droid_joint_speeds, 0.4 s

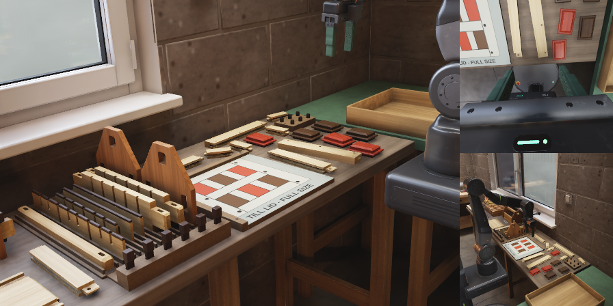R joints -4 7 103 0 66 2, 405 -40 1108, 8 0 -100, 4 -100 0, 72. Torso joints 484. Base. Camera -408 1127 1359, 68 -64 -35, -70 -71 -6

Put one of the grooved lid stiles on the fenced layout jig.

[0.04, 0.54, 0.09, 0.01, -0.54, -0.13, 0.50, 0.000, 0.000, 0.000, 0.000]
